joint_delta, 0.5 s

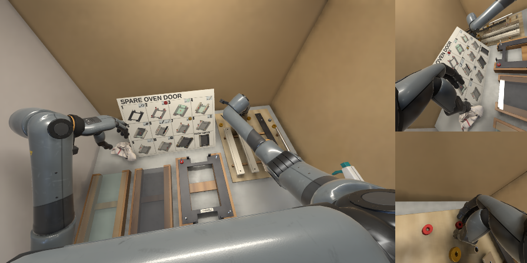R joints 29 20 -23 58 -6 -64 72, 669 -331 -4, 0 0 -100, 70 -71 0, 26, tips 16 26 123, 25 68 125, 6 68 125, -13 40 67. L joints -1 21 5 135 47 -98 -22, 449 241 207, 0 -1 -100, -70 71 -1, 45, tips 17 -16 124, 26 -78 124, 6 -78 124, -15 -78 121. Torso joints 761. Base. Camera 121 -10 675, 57 -8 -82, -14 -99 0

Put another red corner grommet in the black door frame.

R500500500499500501500487t500507500i500492500m500492500r500500500 L501500500499500500500500i500500500m500500500r500500500 B500500500
